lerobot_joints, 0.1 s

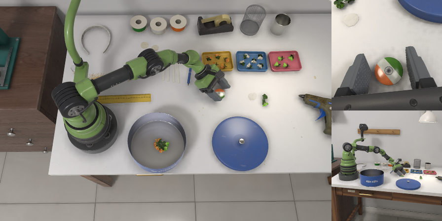R joints -33 92 41 -92 62 -75, 475 142 774, 68 -48 -56, -58 -81 0, 54. Camera 259 -296 1689, 0 37 -93, 100 -1 0
{"j1.pos": -32.6, "j2.pos": 92.1, "j3.pos": 40.9, "j4.pos": -92.3, "j5.pos": 61.6, "j6.pos": -75.2, "grip.pos": 57}

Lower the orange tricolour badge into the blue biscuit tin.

{"j1.pos": -32.6, "j2.pos": 93.0, "j3.pos": 39.9, "j4.pos": -92.3, "j5.pos": 61.5, "j6.pos": -75.3, "grip.pos": 57}
